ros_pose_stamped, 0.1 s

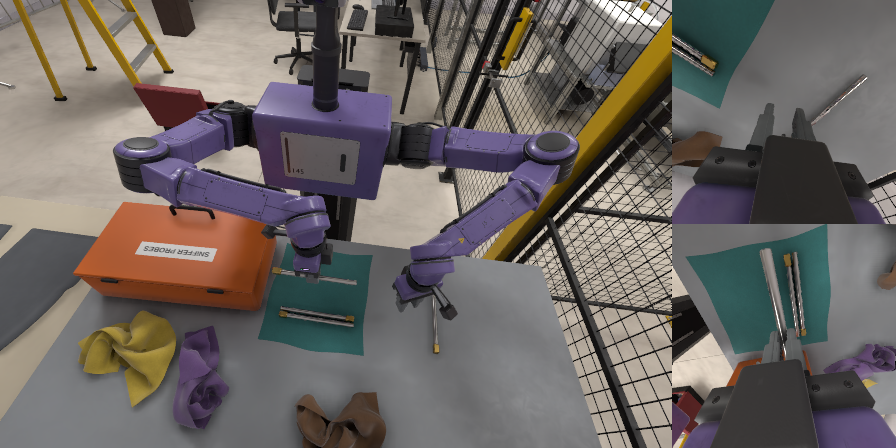R 409 33 1022, 0 5 -100, 100 -1 0, 11. L 405 270 941, 0 -1 -100, -45 90 0, 29. Base. Camera 754 105 1657, -62 -5 -78, -13 99 4
right_pose: {position: {x: 0.4089, y: 0.0334, z: 1.0219}, orientation: {x: -0.709, y: -0.705, z: -0.018, w: 0.020}}
right_gripper: {position: 0.0106}
left_pose: {position: {x: 0.4054, y: 0.2700, z: 0.9406}, orientation: {x: 0.229, y: -0.973, z: 0.002, w: 0.002}}
left_gripper: {position: 0.0287}
base: {forward: 0.0000, left: 0.0000, turn_left: 0.000}

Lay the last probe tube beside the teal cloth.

right_pose: {position: {x: 0.4133, y: 0.0412, z: 0.9787}, orientation: {x: -0.709, y: -0.705, z: -0.021, w: 0.021}}
right_gripper: {position: 0.0001}
left_pose: {position: {x: 0.4000, y: 0.3057, z: 0.9387}, orientation: {x: 0.139, y: -0.990, z: 0.000, w: 0.001}}
